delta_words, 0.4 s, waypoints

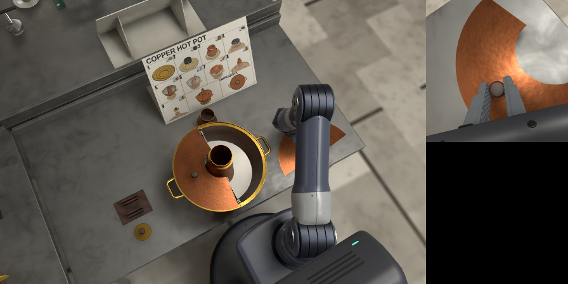R 396 1418 594, 53 84 11, 19 0 -98, 21. Base. Camera 2195, 2 93 37, 100 -3 0

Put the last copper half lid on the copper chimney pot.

R right 7 up 155 near 29 tipnear 1 cw 18 close 21 B500500500
